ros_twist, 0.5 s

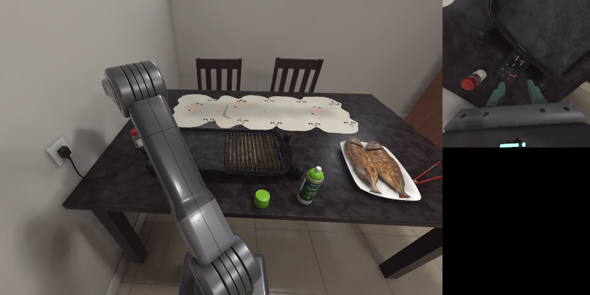R 611 361 170, 0 -1 -100, -71 -70 1, 48. Base. Head 2 40. Camera -83 5 671, 76 2 -65, 3 -100 0

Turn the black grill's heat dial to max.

twist: {linear: {x: 0.011, y: 0.029, z: -0.043}, angular: {x: 0.00, y: 0.00, z: 0.17}}
gripper: {position: 0.048}
cmd_vel: {linear: {x: 0.000, y: 0.000}, angular: {z: 0.000}}
head: {pan: 0.00, tilt: 0.00}
